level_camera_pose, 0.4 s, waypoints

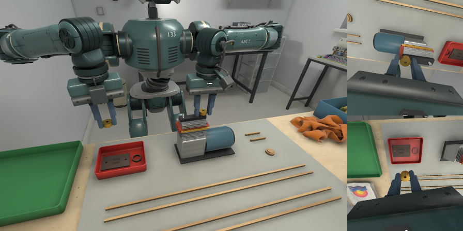R -176 262 357, 1 100 1, 91 -2 41, 23. L 96 289 451, 1 100 0, -99 1 -17, 31. Base. Camera 1279, 0 56 83, 100 0 0
R456565339501600501591498541023 L524572363501600500401501483031 B500500500

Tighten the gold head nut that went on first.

R456565339501600501591499541014 L524572363501600500452501412031
